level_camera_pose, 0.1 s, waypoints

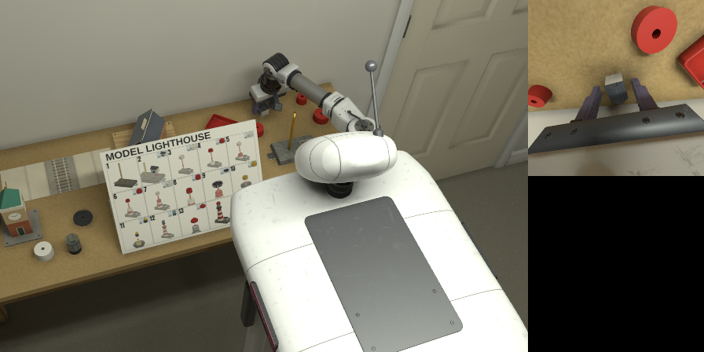R 109 1522 1443, -10 98 18, -87 0 -49, 54. Base. Camera 1548, 6 79 61, 100 -7 0
R527881611490598518413500451054 B500500500

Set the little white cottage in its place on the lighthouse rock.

R527881611490598518413500450027
